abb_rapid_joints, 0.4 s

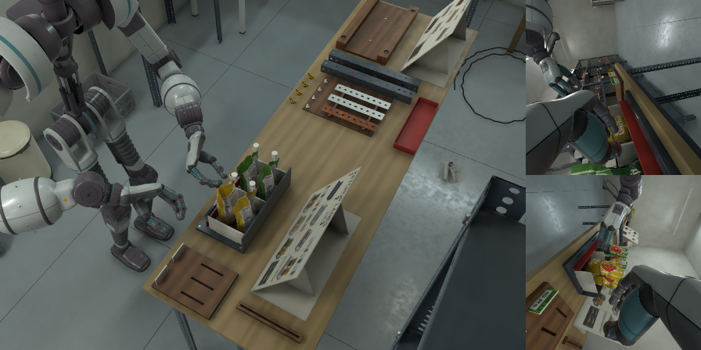R joints 16 71 -26 133 33 -30 -35, 577 -265 196, 84 -14 -52, 17 99 1, 34, tips 21 31 153, 30 85 154, 5 85 154. L joints 8 25 -31 124 20 -35 -69, 561 0 78, 91 -3 -41, -1 100 -8, 19, tips 21 -38 153, 29 -77 155, 6 -77 154. Torso joints 562. Base. Camera 1216 -812 1499, -30 51 -81, 87 50 -1
T_ROB_R: MoveAbsJ [15.7,70.5,-25.5,132.7,32.7,-29.7,-34.5], vmax, fine, tool0;
T_ROB_R: g_MoveTo 34.3;
T_ROB_R: Set_thumb [21.4,30.7,152.8];
T_ROB_R: Set_index [30.1,85.5,154.5];
T_ROB_R: Set_middle [5.3,85.2,154.0];
T_ROB_L: MoveAbsJ [8.0,24.9,-31.2,124.4,20.2,-35.3,-69.0], vmax, fine, tool0;
T_ROB_L: g_MoveTo 18.8;
T_ROB_L: Set_thumb [20.7,-38.3,153.2];
T_ROB_L: Set_index [29.2,-77.5,154.9];
T_ROB_L: Set_middle [5.6,-77.4,154.4];
Set_torso [562.0];
Set_base [0.0,0.0,0.0];

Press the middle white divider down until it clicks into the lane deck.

T_ROB_R: MoveAbsJ [15.8,70.5,-25.6,132.7,32.7,-29.8,-34.6], vmax, fine, tool0;
T_ROB_R: Set_thumb [21.4,30.1,152.8];
T_ROB_R: Set_index [30.1,84.7,154.6];
T_ROB_R: Set_middle [5.3,84.5,154.0];
T_ROB_L: MoveAbsJ [8.9,24.9,-31.8,122.1,19.9,-31.9,-70.1], vmax, fine, tool0;
T_ROB_L: g_MoveTo 19.0;
T_ROB_L: Set_thumb [20.5,-37.9,152.9];
T_ROB_L: Set_index [29.3,-77.9,154.6];
T_ROB_L: Set_middle [5.6,-77.5,154.1];
